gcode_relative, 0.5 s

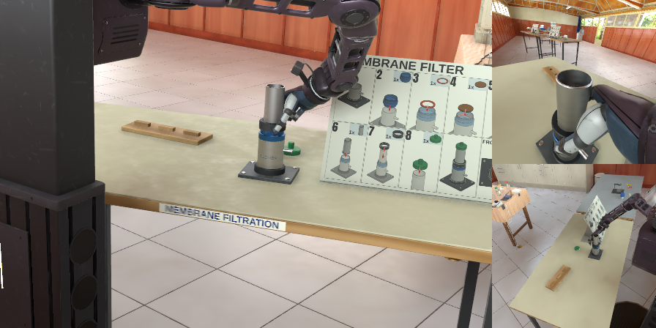R 475 -145 919, -37 44 -82, 76 65 1, 68, tips 12 -1 104, 20 79 105, 5 80 105, -8 33 55, -18 32 49. Base. Camera -883 -878 1342, 82 48 -32, 52 -85 5

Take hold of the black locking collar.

G91 G1 X0.8 Y-0.1 Z-0.4 A0.0 B-0.2 C26.3 S67.9
